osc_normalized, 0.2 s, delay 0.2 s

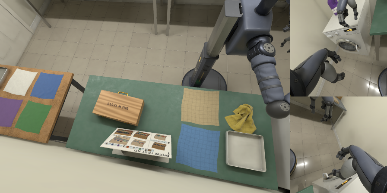R 401 -250 983, 0 0 -100, 71 70 0, 41, tips 15 19 124, 23 75 125, 6 75 126, -10 40 66, -21 39 60. L 381 -1 984, 0 0 -100, -71 71 0, 41, tips 15 -19 124, 24 -75 126, 7 -75 125, -10 -40 66, -21 -39 59. Base. Camera -437 -835 1960, -14 34 -93, 98 14 -10

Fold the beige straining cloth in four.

[-0.001, -0.002, 0.004, 0.000, 0.000, 0.000, 0.13, 0.000, 0.000, 0.000, 0.000, 0.000, 0.000, 0.000, 0.000, 0.000, 0.000, 0.000, 0.000, 0.000, 0.000, 0.000, 0.000, 0.000, 0.000, 0.000, 0.000, 0.000, 0.14, 0.000, 0.000, 0.000, 0.000, 0.000, 0.000, 0.000, 0.000, 0.000, 0.000, 0.000, 0.000, 0.000, 0.000, 0.000, 0.000, 0.000, -0.106]
